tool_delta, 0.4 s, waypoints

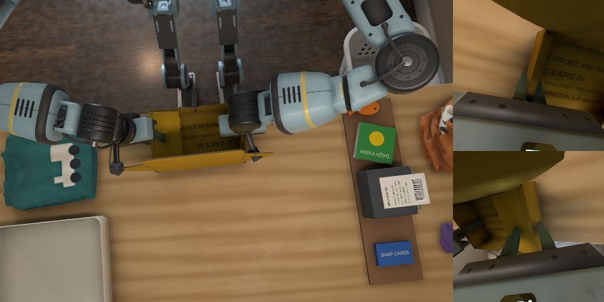R -182 867 162, 34 94 3, -93 34 -11, 36. L 42 918 187, 1 100 -2, -99 1 -11, 9. Base. Camera 942, 0 99 15, 100 0 0

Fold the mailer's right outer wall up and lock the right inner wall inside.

R501495510465501500500 L500500504500500500491 B500500500
